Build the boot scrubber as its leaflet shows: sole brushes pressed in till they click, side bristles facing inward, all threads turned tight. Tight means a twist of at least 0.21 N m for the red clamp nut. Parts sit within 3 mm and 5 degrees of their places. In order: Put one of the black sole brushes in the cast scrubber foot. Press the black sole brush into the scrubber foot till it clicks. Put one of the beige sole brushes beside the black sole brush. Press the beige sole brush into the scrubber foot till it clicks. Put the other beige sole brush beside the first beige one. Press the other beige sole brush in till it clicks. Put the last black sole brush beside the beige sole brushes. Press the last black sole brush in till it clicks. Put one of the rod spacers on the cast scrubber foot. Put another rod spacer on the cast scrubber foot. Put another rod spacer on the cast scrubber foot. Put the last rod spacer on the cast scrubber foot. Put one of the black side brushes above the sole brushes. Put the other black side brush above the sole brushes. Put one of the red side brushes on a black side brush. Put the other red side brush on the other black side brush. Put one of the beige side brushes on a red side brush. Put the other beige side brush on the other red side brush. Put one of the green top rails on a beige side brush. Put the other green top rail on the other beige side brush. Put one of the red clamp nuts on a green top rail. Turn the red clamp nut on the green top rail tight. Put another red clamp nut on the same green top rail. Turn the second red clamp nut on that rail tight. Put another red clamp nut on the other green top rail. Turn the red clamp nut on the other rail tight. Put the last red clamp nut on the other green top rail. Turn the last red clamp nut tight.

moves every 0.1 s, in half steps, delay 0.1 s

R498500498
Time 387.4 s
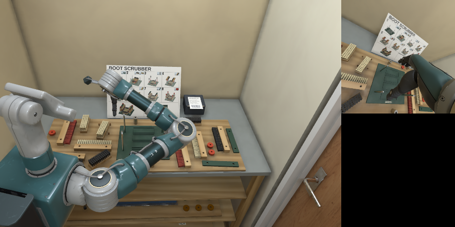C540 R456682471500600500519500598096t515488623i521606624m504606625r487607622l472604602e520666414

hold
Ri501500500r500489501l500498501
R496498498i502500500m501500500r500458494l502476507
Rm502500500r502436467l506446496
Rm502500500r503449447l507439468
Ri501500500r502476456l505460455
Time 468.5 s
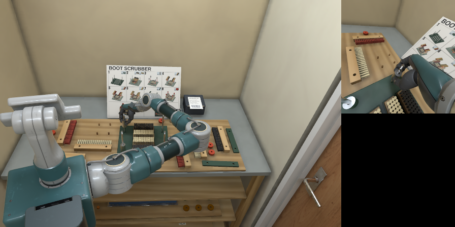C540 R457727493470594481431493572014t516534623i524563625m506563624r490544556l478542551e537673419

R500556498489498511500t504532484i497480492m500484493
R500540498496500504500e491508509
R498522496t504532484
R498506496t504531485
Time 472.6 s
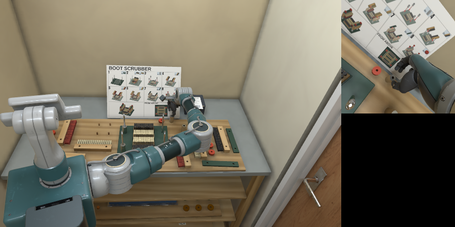C540 R519729522499600500475500597034t515523624i524571625m506572626r490540566l479539560e538671418

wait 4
R498496496
hold
hold
hold
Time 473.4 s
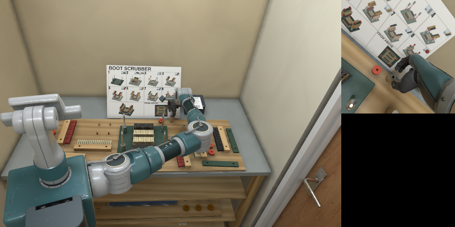C540 R519729522500600501476499597034t515523624i524571625m506572626r490540566l479539560e539671417

R500514498
R500530498
R500538496
R500532496
R498524496
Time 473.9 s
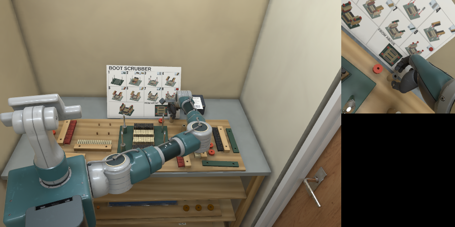C540 R519734522500600500476499597034t515523624i524571625m506572626r490540566l479539560e538673418

R498516498e496500506
R498508498e496494506
Re496498506
hold
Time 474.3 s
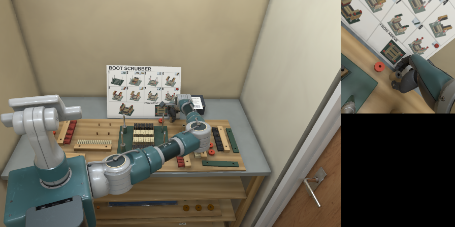C540 R520739522500600501476499597034t515523624i524571625m506572626r490540566l479539560e538673419

Rt500502500i500497500m500497500
Rt500508500i500491500m500491500
Rt500503500i500498500m500498500
Rt502518496i499491498m500491497r500500498l500500498
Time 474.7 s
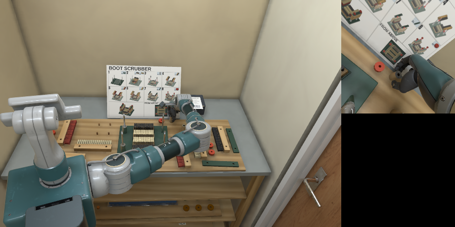C540 R520739522500600501476499597028t515525624i524568626m506568626r490540566l479539560e538673419

Rt500502500i500496500m500496500r500501500l500501500
Rt500501501r500500501l500500501
Rt500504499i500496499m500499500r500500501l500500501
Rt503525491i498490496m499491495r500500498l500500498
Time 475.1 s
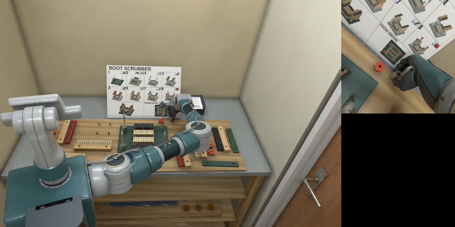C540 R520738522500600501476499597018t515530624i524564626m506562625r490540566l479539559e538673419

R498496496t505539480i497483493m499484491r500500497l501500497
R498490496i497481492r500500497
R498480496t506536480i497478491m500483491r500500497l501501497
R498472496r500500497l501500497
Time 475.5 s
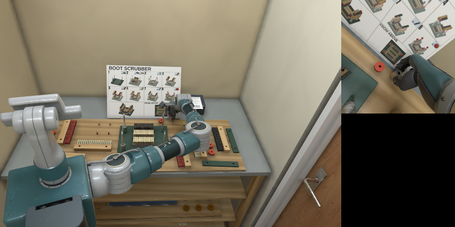C540 R520738522500600501476499597013t515535623i524565625m506561624r490540563l479539557e538672419

R498466498t505533482i496478491r500500497
R498464498t504530485i496480492m498484492r500500497l500500498
R498466498t503527487i496482493m497486493l500500498
R498476496t503521491i496486495m498490495r500501497l500500498
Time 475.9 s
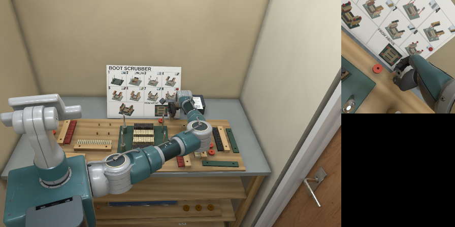C540 R520732522500600501476499597013t516535623i525564625m508562624r490540560l479539554e538671418

Rt502514495i497490497m499493497l500501498
Rm500494497
Rt502517494i498488496m500493497r499501499
Rt503520492i497487495m500492496l500501499
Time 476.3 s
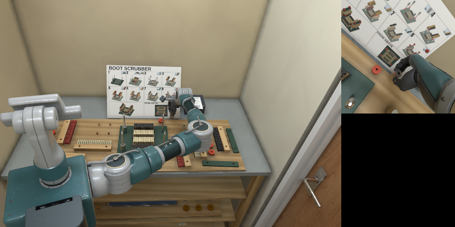C540 R520730522500600501476499597014t516534623i524565625m506561624r490541557l479540552e539671417

R496482496t504525490i497485495m500490496r499501499
R495452492t504529487i497483494m499488495r500502499
R490420477500504500500t504531485i497481493m499487494
R479398456500508500500t504533484i497478492m499484493
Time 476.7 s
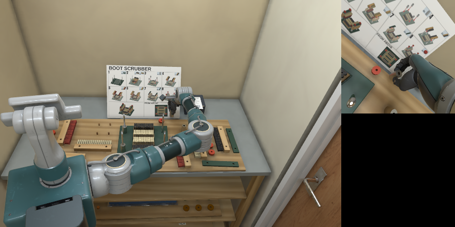C540 R519726522500600500476500597014t516534623i524565625m506561624r490542556l478541551e539670417

R471394434500512500500
R462402419502514500500t505535482i497476491m501483492
R460424413500516500500t504534483i496478491m501484492
R462446419500514500500t504530485i496480492m500486493
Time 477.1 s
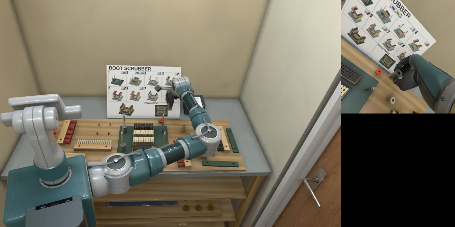C540 R514706510500600502483498599012t516535623i525564625m505560625r490543556l478541551e545667408

R469470434500512502500t502526489i496483494m499488495
R475490452500508502500t502523491i497485495m500490496
R484502469498506500500t501521492m501491496
R491504485498502500500t501519493i497486495m500492496
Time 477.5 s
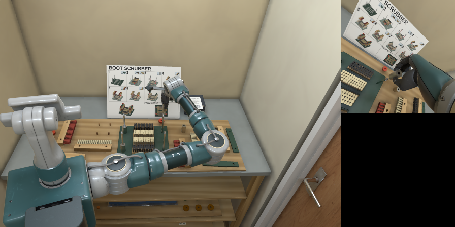C540 R508699497499600502492498600013t516534623i525564625m506561625r490543556l478541551e548667400

Rt501517494i497487496m500493497
Ri497488496
Rt501519493i497487496
Rt501522491i497486495m500492496
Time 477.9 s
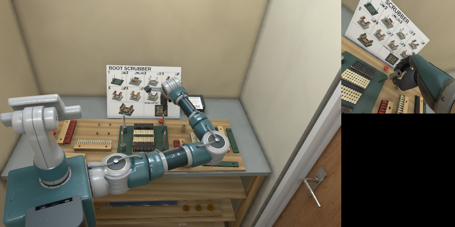C540 R507700495499600502493498600014t516533623i524564625m506561625r490543556l478541551e549667399

R498500496504500498500t502523491i497485495m500491496
R498504496508500499500t502524490i497484494
R498508496508500499500t502526489i497483494m500490495
R498508496
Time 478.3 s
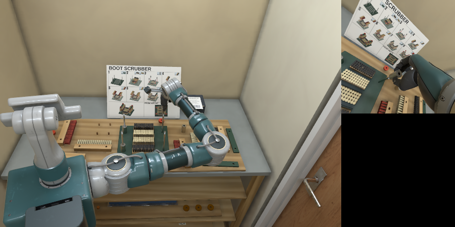C540 R507700495500600504493496600013t516534623i524564625m505561625r490543556l478541551e549667398

R498510498
R498514498t502525490i498483494
R498518496
R500520496
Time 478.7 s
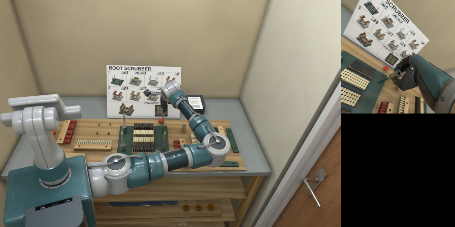C540 R507703495501600506493494600013t516534623i524564625m505561625r490543556l478541551e549667397

R500532496t501523490i497484494m501491496
R500546498500500504500t501522491
R500556498499498518500t501521492i497485495m500492497
R504560498498498534500
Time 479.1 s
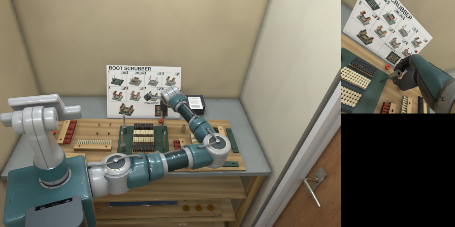C540 R507709495500600506493494600013t516534623i525564625m506561625r490543556l478541551e550667396

R506558496497498542500
R506558496497498544500e505506486
R506560496497498544500
R506560498497498544500t502519493
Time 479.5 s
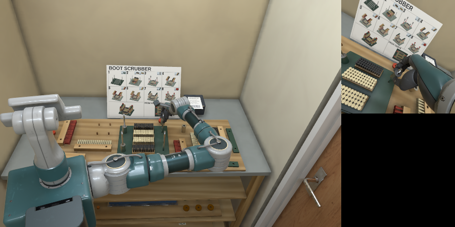C540 R507722495474597503492495600014t515534623i525564626m505562625r490543556l478541551e551667393

R506558498498500530500
R502556498501500516500
R498538496
R498520496t504517494i497486495m501492496
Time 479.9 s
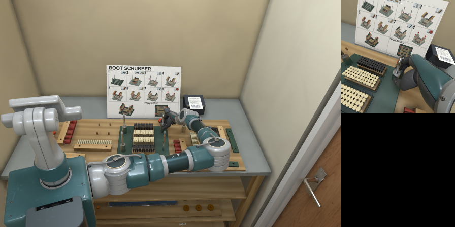C540 R508734496454589502493494600014t514534623i524564626m505562625r490543556l478541551e550668394

R498506496t504513496i497488496m501494498
hold
Rt503514496
Rt503515495
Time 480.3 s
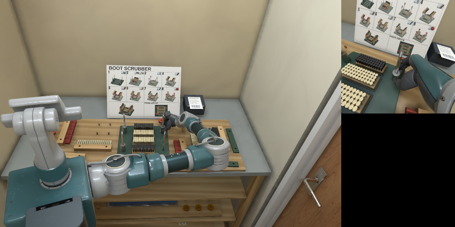C540 R508736496454589503493493600015t515533623i524564626m506562625r490543556l478541551e550668395

hold
Rt501508498i499494498m500497499
Rt500499500i500499500m500499500
Ri500501500m500501500
Rt500498500i500501500m500502500
Rt500498500i500502500m500503500
Rt500497500i500502500m500503500
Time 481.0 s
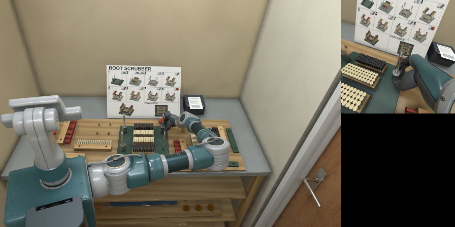C540 R508736496454589502493494600019t515531624i524567626m506564626r490543556l478541551e550668395

Rt500494500i500506499m500507499r500498504l500500502
Rt500494500i500504499m500505499r500499504l500499503
Ri500502500r500498507l501498506
Rt501497500i500499500m500501500l500499504
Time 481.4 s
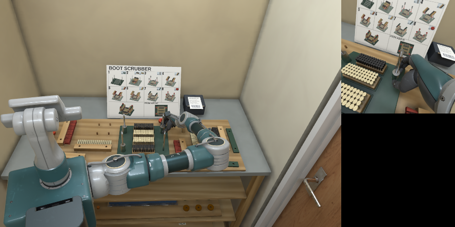C540 R508736496453588502493494600030t514525624i524571625m506570625r490542559l478541553e550668395

R498482498r500500503l500500503
R498452498t500499501r500500502l500500502
R498414498r500500502
R496384496l500500502
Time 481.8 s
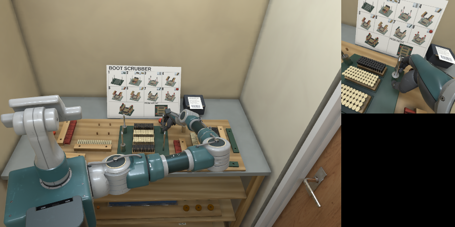C540 R508731496453588502493494600032t515523624i524570625m507570625r490541564l478540558e551668394

R514394501499502492500r500500502
R545434511498506476500l501500501
R573488519497508460500
R588532524495510452500
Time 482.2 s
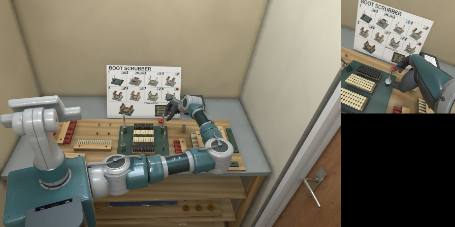C540 R514714497463593503495495600032t515523625i524570625m507570625r490541566l479540559e551667391

R587556522495510452500r500499500l500499500
R575560519497508458500
R553552514498506468500t500499499i500501500m500501500
R536542507499504480500
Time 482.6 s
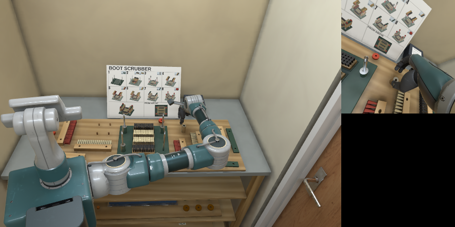C540 R532724502493600501500499600032t515523625i524570625m506571625r490540566l479539559e550667395

R516528501501502490500t500499500
R506512498500500494500
hold
hold
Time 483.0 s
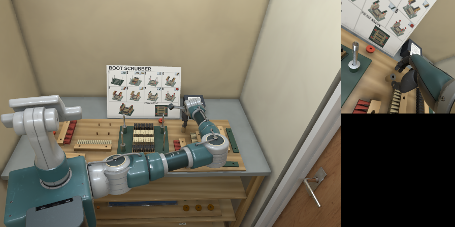C540 R536729503500600500501500600034t515522624i524571625m507571625r490540566l479539559e549668397

R498514498
R500528498
R500536496
R498532498
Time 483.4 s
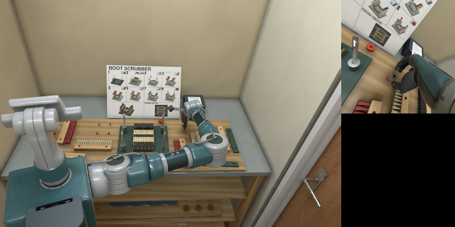C540 R536733503501600500501500600034t515522624i524571625m507571625r490540566l479539559e549668398

R496524498
R498516498
R498508496
hold
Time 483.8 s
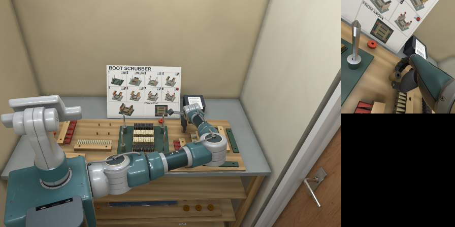C540 R536738503500600500501500600034t515522624i524571625m507571625r490540566l479539559e549668399

hold
Rt500503500i500498500m500498500
Rt500509500i500492500m500492500
Rt500502499i500497500m500497500
Rt501513497i499494499m500495499r500501499l500500499
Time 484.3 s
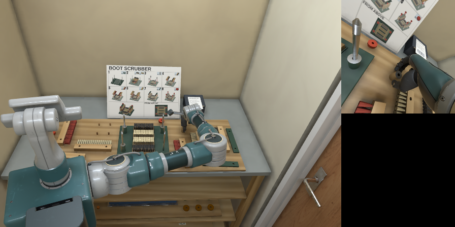C540 R536738503500600500501500600025t515527625i524567625m507567625r490540566l479539559e549668399

Rt500502500i500498500m500498500r500501500l500500501
Ri500496501m500496501l500500501
Rt500502500i500498500m500498500
Rt503522492i499490497m499491496r500500498l501501498
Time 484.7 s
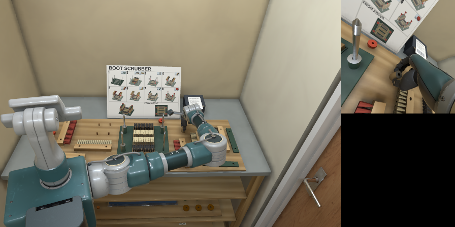C540 R536738503500600500501500600019t515529624i524564626m507564626r490541566l478539560e549668399

Rt505537481i497483492m499484491r500500497
Rt505539479i497481491m499482490l501500497
Rt505539479i496477490m499480490r500500497l501500497
R498490498t504531485i497479492m499482492r500500497
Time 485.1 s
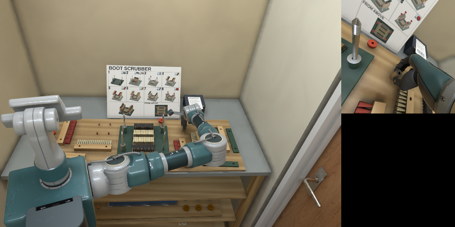C540 R536738503500600500501500600013t515535622i523564625m506564624r490541563l479539557e549668399

R498482498t503526489i498482494m500485494l500500498
R498472498t503526489r500500497l500500498
R498466496t503524490i499484495m501487495l500500498
R498464496t502522491i498486495m501488495r500500497l500501498
